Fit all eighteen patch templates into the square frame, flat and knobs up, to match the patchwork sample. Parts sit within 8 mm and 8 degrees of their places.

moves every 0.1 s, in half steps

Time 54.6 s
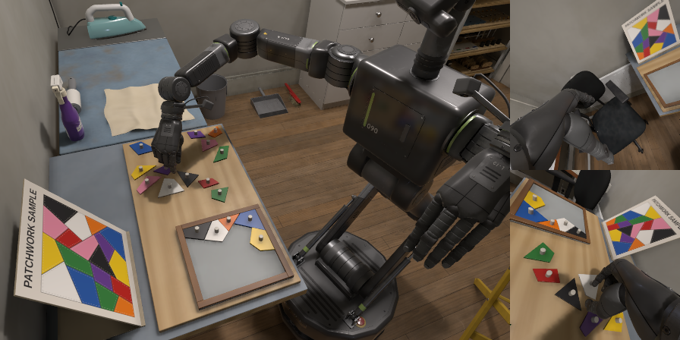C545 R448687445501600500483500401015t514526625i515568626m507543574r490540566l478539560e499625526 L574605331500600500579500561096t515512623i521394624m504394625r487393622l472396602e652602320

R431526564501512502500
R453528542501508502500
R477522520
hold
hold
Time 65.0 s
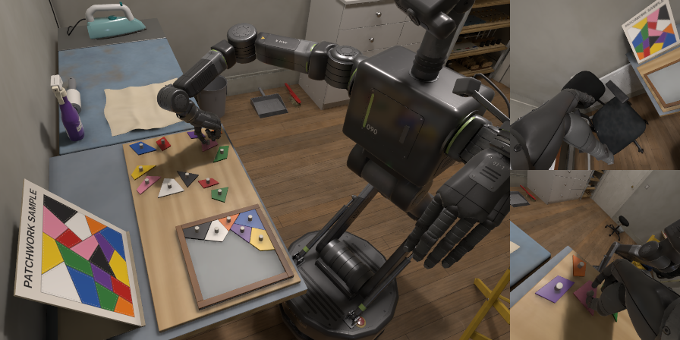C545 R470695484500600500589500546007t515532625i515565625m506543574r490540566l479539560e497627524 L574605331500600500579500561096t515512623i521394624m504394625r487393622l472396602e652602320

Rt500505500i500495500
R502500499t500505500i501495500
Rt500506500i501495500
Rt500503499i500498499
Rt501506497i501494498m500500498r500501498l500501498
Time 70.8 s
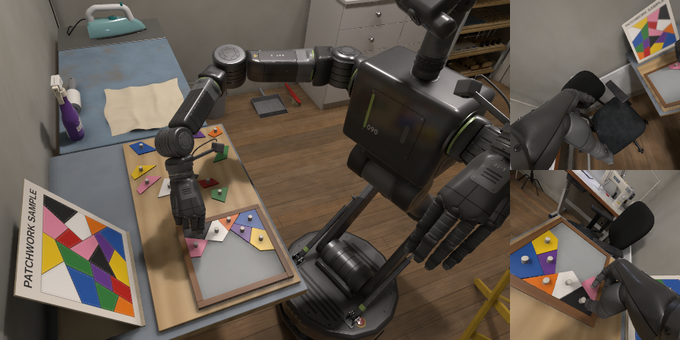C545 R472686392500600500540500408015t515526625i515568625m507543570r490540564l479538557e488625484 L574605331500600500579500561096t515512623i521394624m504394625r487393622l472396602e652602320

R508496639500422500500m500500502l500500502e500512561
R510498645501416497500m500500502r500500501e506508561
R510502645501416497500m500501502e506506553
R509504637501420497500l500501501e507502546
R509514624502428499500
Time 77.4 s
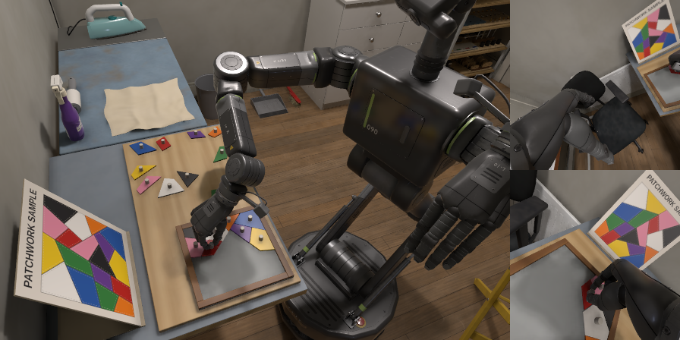C545 R482692379500600500416500445000t516536626i516559627m507544567r490542559l479541554e490624470 L574605331500600500579500561096t515512623i521394624m504394625r487393622l472396602e652602320

R501512504
R499508504
R499504509
R499500509
R500500506
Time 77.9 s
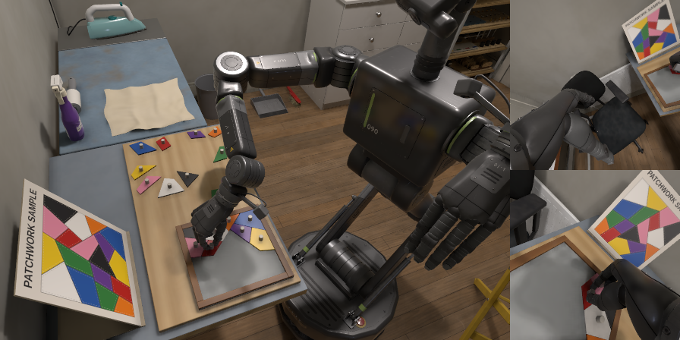C545 R482694380500600500416500446000t516536626i516559626m507544567r490542559l479541554e490624470 L574605331500600500579500561096t515512623i521394624m504394625r487393622l472396602e652602320

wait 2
Rt500505499i500495499
R499498504t500499500i500499500
R499496504i500501500
R499494504t500498500i500501500
R501486502t500498500i500502500
R499478504t500497500i500503500
R489464512500504500500t500493499i499507499m500500502r500500502l500500502
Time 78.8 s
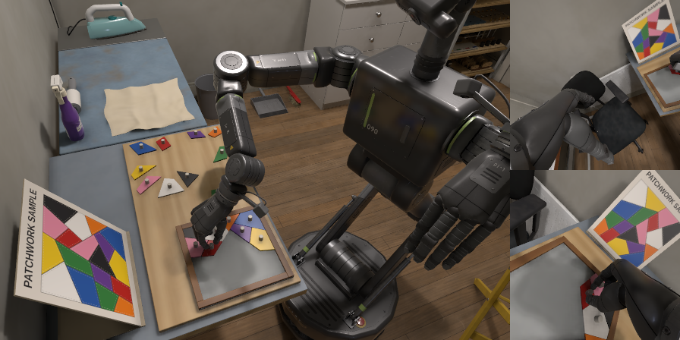C545 R481692381500600500416500446005t516533626i516561627m507544567r490542559l479541554e490623470 L574605331500600500579500561096t515512623i521394624m504394625r487393622l472396602e652602320

R477458527500510500500t499491499i499509499r500500503l500500503
R456462549500520500500i499505499r500500504
R439478569500526500500t500497499m500500502e494486551
R424490585500532500500r500500502l500500502e495490559
R415494592500536500500m500500502r500500502e497494565
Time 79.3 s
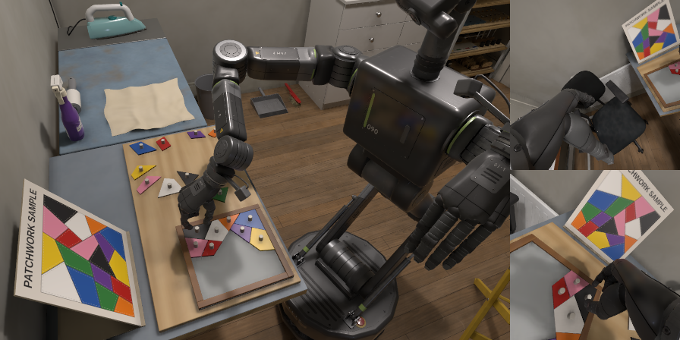C545 R470686392500600500408500461016t515526624i515568626m507544570r490541563l478540557e489620480 L574605331500600500579500561096t515512623i521394624m504394625r487393622l472396602e652602320

R412496596500538500500m499500502e499500564
R411498598500538500500m499500502l500499501e501500559
R413498598500538500500m500500502r500499501e502498550
R413496598500538500500m500500502
R413500598500538500500m500500502r500499501l501499501
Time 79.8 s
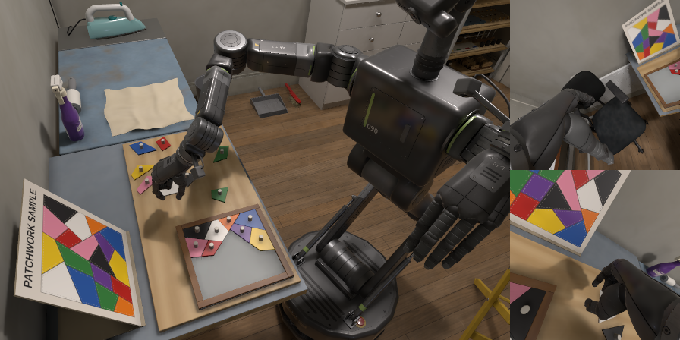C545 R449685414500600500400500491015t515526624i515568626m506544572r490541565l478539559e489620493 L574605331500600500579500561096t515512623i521394624m504394625r487393622l472396602e652602320

R412500596500538500500m500500502
R419506589501536502500
R426512580501532502500e501508516
R446524563501524502500e500508506
R462528545500518500500
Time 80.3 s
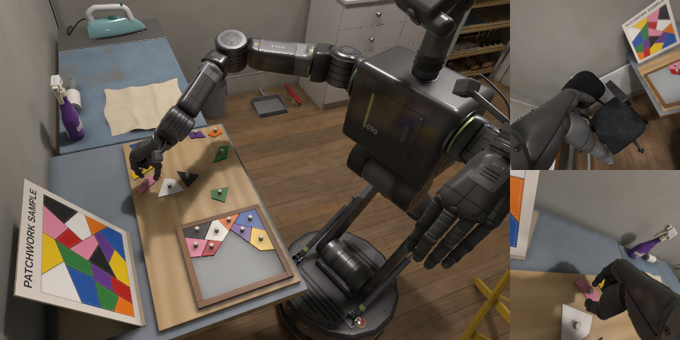C545 R430688434500600500402500518015t515526624i515568626m506543574r490540566l479539560e489622499 L574605331500600500579500561096t515512623i521394624m504394625r487393622l472396602e652603320

R482520523
hold
hold
R502496499
hold
R500502500t499504500i500494500
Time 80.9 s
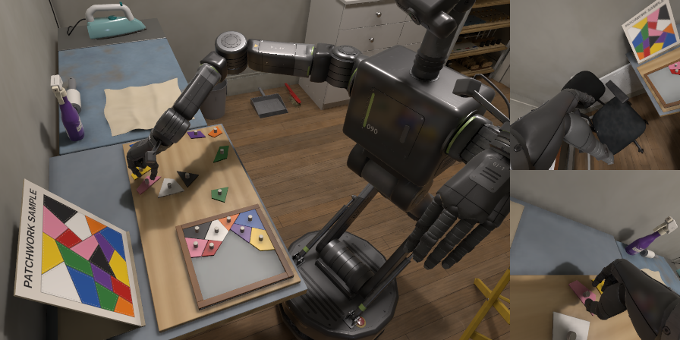C545 R428691437500600500402500522015t515526624i515568626m506543574r490540566l479539560e489623499 L574605331500600500579500561096t515512623i521394624m504394625r487393622l472396602e652602320

R502514499
R502520499t500504500i501494500
R503520501t500504500i501493500
R503512501
R503506501t500503500i500494500
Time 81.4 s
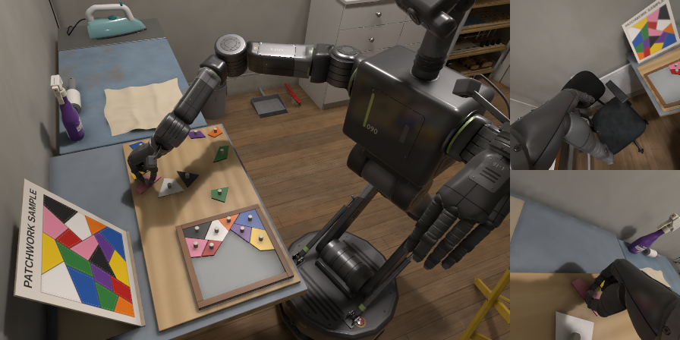C545 R428695436500600500402500522005t515532624i516559626m506544574r490540566l479539560e489625498 L574605331500600500579500561096t515512623i521394624m504394625r487393622l472396602e652602320

Rt500504500i500493499
Rt500504500i500497499
Rt501502500i501496499
Rt500505498i501493497m500500498r500500498l500501498
Rm500500497r500500497l501500497
Rt500506498i501491498m500500497
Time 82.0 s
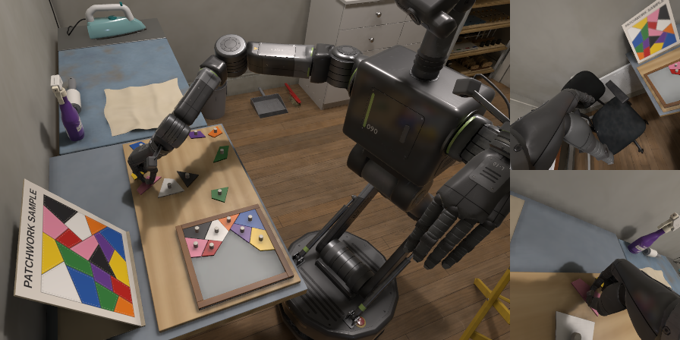C545 R428696436500600500402500522002t515533624i516555625m506544572r490540564l479539558e489625498 L574605331500600500579500561096t515512623i521394624m504394625r487393622l472396602e652602320

R501496502t501507498i501493498m500500497r500500497l500500497
R501490502m500500497r500500497
R503482501m500500497
R502470499500498500500m500500497r500501498l500501498
R507464496500494500500
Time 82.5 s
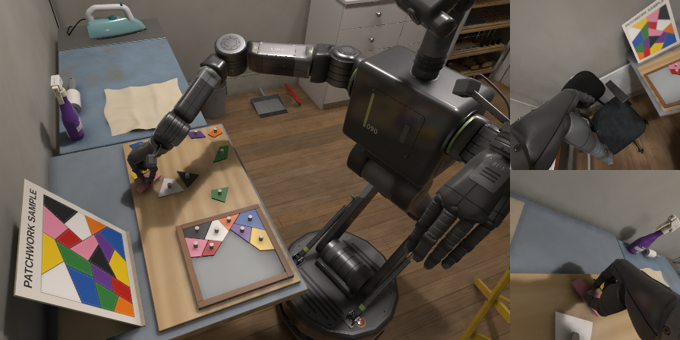C545 R428693436500600500402500522002t515533624i516555626m506544568r490540560l478539555e489624499 L574605331500600500579500561096t515512623i521394624m504394625r487393622l472396602e652602320

R512462492500484500500
R524466483500468500500
R535470473500448500500e507482533
R548478460500430500500e508488535
R557486455500420500500e511490538
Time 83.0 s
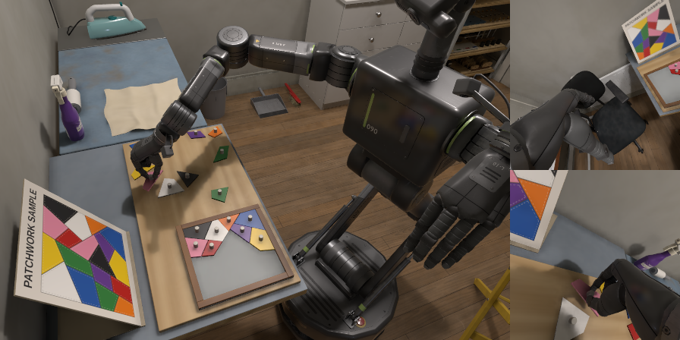C545 R434686431500600500400500491002t515533624i516555626m507544567r490541560l478540554e490621505 L574605331500600500579500561096t515512623i521394624m504394625r487393622l472396602e652602320

R562492451500414500500e509498533
R561496449498412501500e507500525
R561500449500410500500e503504514
R561498449499410498500e502500506
R559494450499412498500
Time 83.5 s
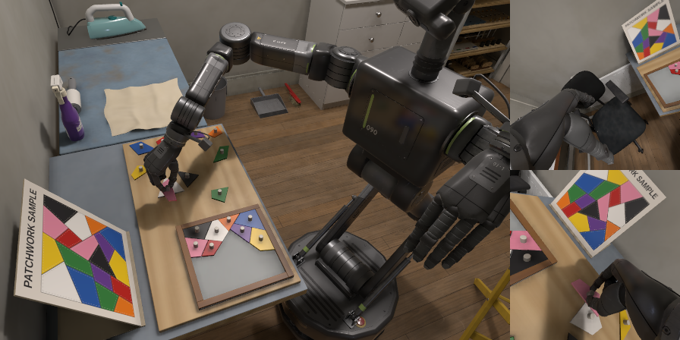C545 R448686420500600501431501428002t515533624i516555626m507544567r490541560l478540554e491621509 L574605331500600500579500561096t515512623i521394624m504394625r487393622l472396602e652603320

R561496449497412499500
R561500449498410501500
R561500449498410501500
R559498450500410500500
R561498449500410500500
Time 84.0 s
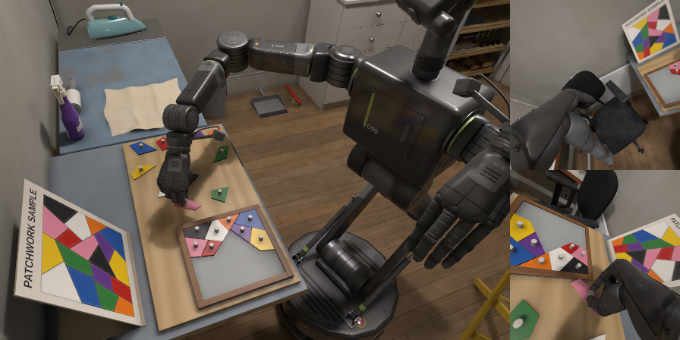C545 R462686408500600500496500400002t515533624i516555626m507544567r490541560l478540554e490625502 L574605331500600500579500561096t515512623i521394624m504394625r487393622l472396602e652602320

R561498449500410500500e489522425
R563498449498410501500e492518414
R561496449498410501500e495516405
R561496449500410500500e502516394
R561500449500410500500e509514385
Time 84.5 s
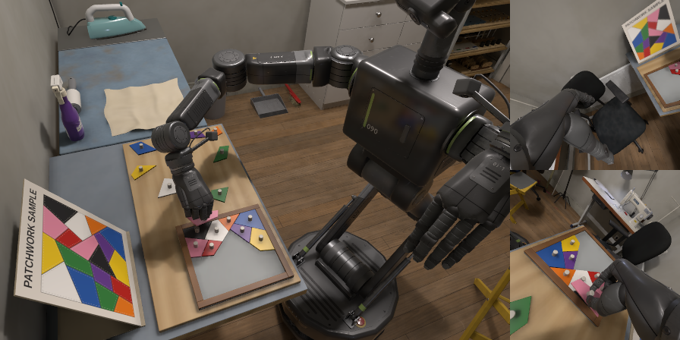C545 R476686396500600500564500423002t515533624i516555626m507544567r490541560l478540554e489630482 L574605331500600500579500561096t515512623i521394624m504394625r487393622l472396602e652602320

R559498450500410500500e518506380
R560502452500412500500e525504377
R555506456500420500500e534504383
R546508463500434500500
R534510476500452500500
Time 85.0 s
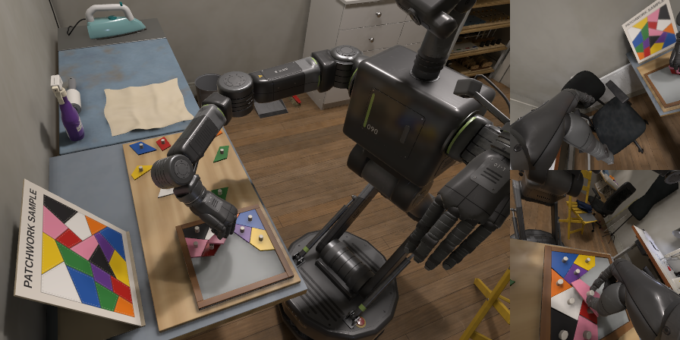C545 R488686385500600500597500475002t515533624i516555626m507544567r490541560l478540554e495631455 L574605331500600500579500561096t515512623i521394624m504394625r487393622l472396602e652602320

R520516489500470500500
R508522497
R503520501
hold
R499502503
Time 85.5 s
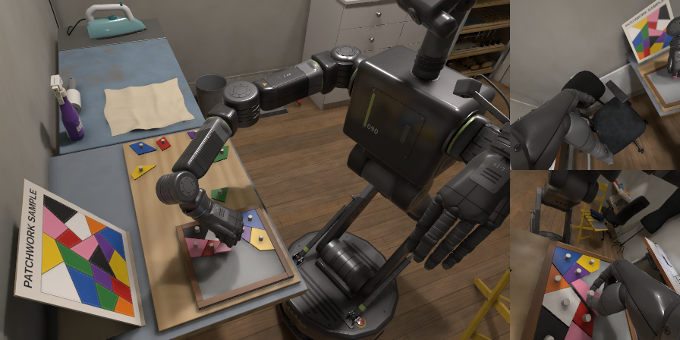C545 R492691382501600500600499493002t515533624i516555626m507544567r490541560l478540554e498634449 L574605331500600500579500561096t515512623i521394624m504394625r487393622l472396602e652602320

hold
hold
R502502499
R504508499
R504512499
R503512501
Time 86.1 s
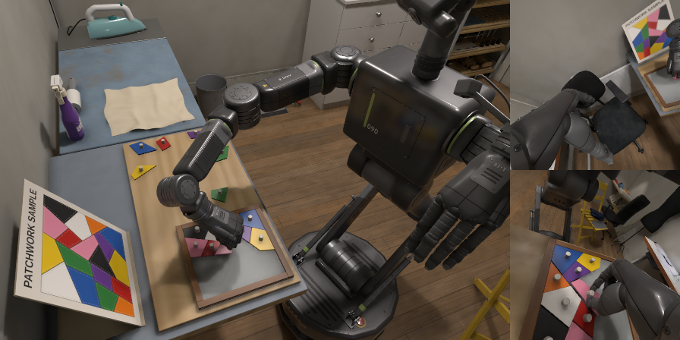C545 R492693382500600500600500492002t515533624i516555626m507544567r490541560l478540554e498635448 L574605331500600500579500561096t515512623i521394624m504394625r487393622l472396602e652602320

R498508507
R497504510
R497500510
R499500504
R499500504501502502500
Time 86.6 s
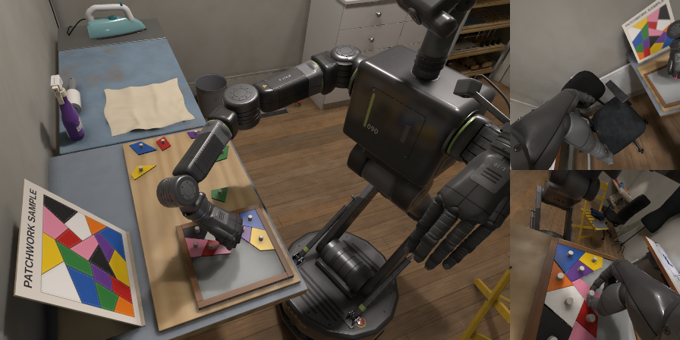C545 R492694383500600500600500492002t515533624i516555626m507544567r490541560l478540554e498635449 L574605331500600500579500561096t515512623i521394624m504394625r487393622l472396602e652602320

hold
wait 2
Rt501503499i501497499
R499496503t500499500i500499500
R501494502i500501500
R501492502t500498500i500501500
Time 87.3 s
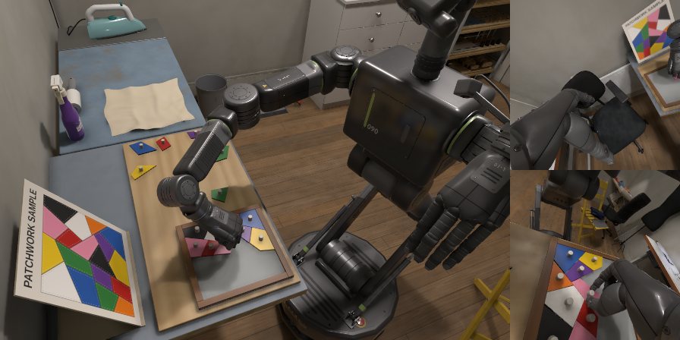C545 R492694383500600501600500491004t515532624i516557626m507544567r490541560l478540554e498635449 L574605331500600500579500561096t515512623i521394624m504394625r487393622l472396602e652602320

R501486504t500498500i500502500
R500478506t500497500i499503500
R493464517499506498500t500492500i499511499m500500502r500500502l500500502
R484458533499512498500t500494500m500500505r500499504l501498503e478476548
R466464562498524501500t500498500m500500505r500499504
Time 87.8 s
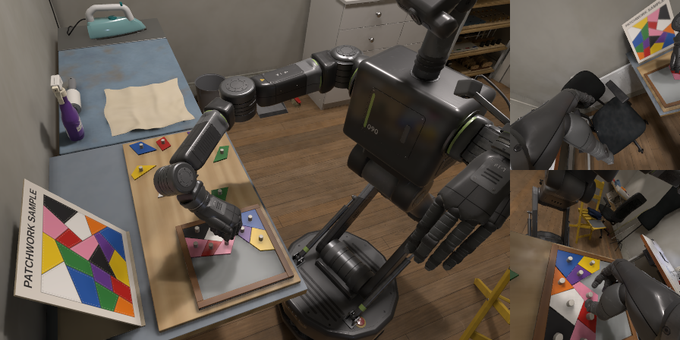C545 R490687386500600500599500487016t515524624i515566625m507544570r490540562l479539556e496633454 L574605331500600500579500561096t515512623i521394624m504394625r487393622l472396602e652602320

R452476588500532500500m500500505r500500504l501499503
R441488611500542500500m500500502r500500502
R437494619500546500500m500500502r500500502e477496637
R435498624500548500500l500500501e489494639
R436498621499548498500e499492627
